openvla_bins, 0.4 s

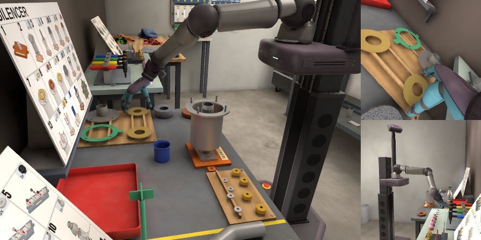R -192 -56 1137, -2 90 43, -90 17 -41, 96, tips 15 -12 123, 21 106 124, 4 106 125, -13 107 121, -28 104 102. Base. Camera 469, 2 -91 -42

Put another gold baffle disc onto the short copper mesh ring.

128 136 132 128 128 128 255 128 128 128 128 128 128 128 128 128 128 128 128 128 128 128 128 128 128
